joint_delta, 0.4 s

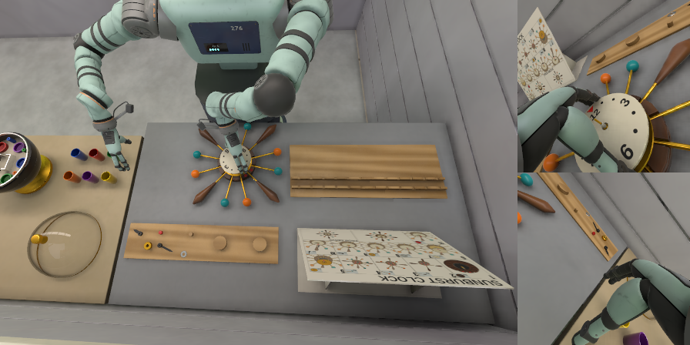R joints -10 61 12 135 72 -81 49, 380 -363 840, 0 -1 -100, 99 11 0, 81, tips 13 -10 103, 18 89 104, 3 90 105. L joints 112 9 -116 116 -151 102 -37, 367 -2 783, 11 -8 -99, -84 -55 -5, 81, tips 13 20 98, 18 -98 100, 4 -98 101. Torso joints 199. Base. Camera 731 146 1619, -35 -7 -93, -4 100 -6

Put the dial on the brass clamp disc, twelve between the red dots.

L486489490485492495506500t498498501i500507503m500503501 B500500500
